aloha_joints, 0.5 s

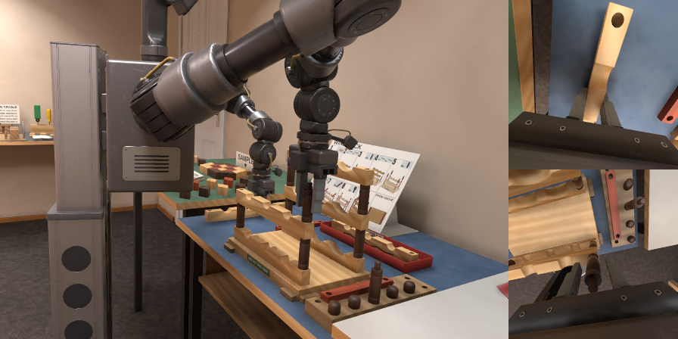R joints 129 38 -120 142 -64 15 -7, 368 -253 208, 0 0 -100, 27 -96 0, 44. L joints 95 47 -120 121 -65 -11 -3, 418 319 20, 0 0 -100, 28 -96 0, 24. Torso joints 664. Base. Camera 44 -1050 439, 24 95 -19, 97 -24 5
[1.653, 0.820, -2.096, 2.109, -1.134, -0.184, -0.059, 0.22, 2.243, 0.660, -2.101, 2.475, -1.113, 0.255, -0.116, 0.40, 0.664, 0.000, 0.000, 0.000]

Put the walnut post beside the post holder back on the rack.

[1.838, 0.868, -2.058, 2.246, -1.249, -0.039, 0.242, 0.00, 2.391, 0.697, -2.048, 2.420, -1.164, 0.466, -0.179, 0.40, 0.663, 0.000, 0.000, 0.000]
